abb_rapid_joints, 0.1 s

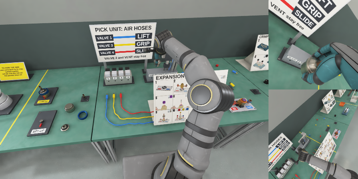R joints 38 34 54 70 -48 58 36, 616 -54 250, 0 -1 -100, 95 -32 0, 30, tips 13 17 104, 18 60 105, 3 60 105. Torso joints 503. Base. Camera 20 151 655, 69 -8 -72, -11 -99 0
MoveAbsJ [38.4,33.5,54.4,69.6,-47.7,58.1,36.1], vmax, fine, tool0;
g_MoveTo 29.7;
Set_thumb [12.7,17.3,104.0];
Set_index [17.5,59.6,105.2];
Set_middle [2.9,59.7,104.9];
Set_torso [502.5];
Set_base [0.0,0.0,0.0];

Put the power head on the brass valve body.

MoveAbsJ [38.5,33.5,54.5,69.6,-47.6,58.1,36.0], vmax, fine, tool0;
g_MoveTo 14.7;
Set_thumb [13.7,32.2,100.9];
Set_index [17.0,50.5,103.2];
Set_middle [3.7,54.7,103.5];
Set_base [-8.6,-55.4,0.0];
